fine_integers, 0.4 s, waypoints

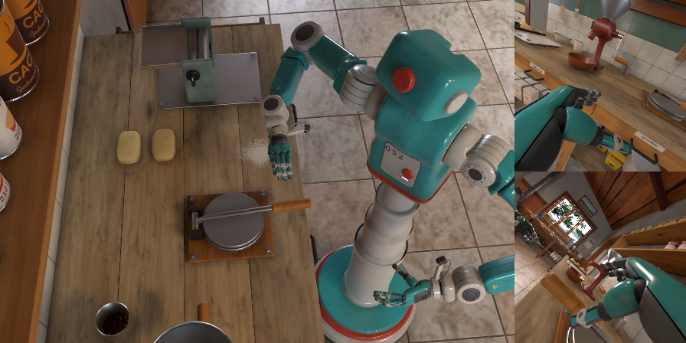R 252 -182 135, 48 60 -64, 51 41 76, 63, tips 10 -9 81, 14 70 82, 3 72 81, -9 72 80, -18 68 68. L 294 124 73, 6 -97 -25, -100 -7 2, 63, tips 10 8 81, 14 -69 82, 3 -70 83, -8 -70 80, -19 -69 68. Camera 811 231 1221, -40 -36 -84, -65 76 -2
25199,-18236,13501,10651,24421,11963,6340,967,-868,8080,1356,7008,8154,272,7218,8141,-853,7154,8003,-1837,6763,6819,29428,12364,7345,14561,-13441,11043,6340,994,757,8135,1393,-6941,8211,261,-6972,8271,-830,-7024,8021,-1857,-6865,6761

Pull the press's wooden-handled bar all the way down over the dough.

24925,-19583,15754,10953,25057,11103,6340,935,-764,8104,1360,6940,8186,272,7019,8241,-869,7074,8050,-1845,6855,6818,29348,12357,7375,14561,-13458,11049,6340,994,757,8135,1393,-6941,8211,261,-6972,8271,-830,-7024,8021,-1857,-6865,6761
